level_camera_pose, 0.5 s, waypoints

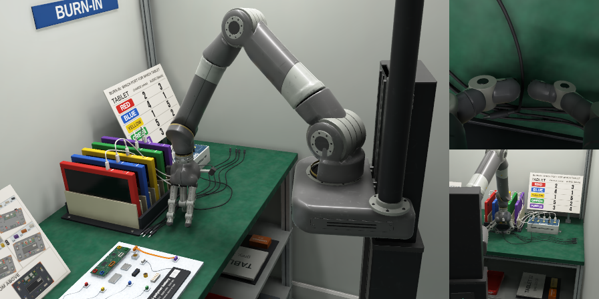R -171 835 1380, -1 100 -2, -19 -2 -98, 7, tips 0 -16 158, 30 122 159, 0 14 161, -30 124 158. Base. Camera 854, -2 41 91, 100 6 0
R457709595499600498481498402007t500500500i500500500m500500500r500500500 B500500500

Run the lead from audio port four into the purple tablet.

R458713595499600498481498402007i500503497r500502499
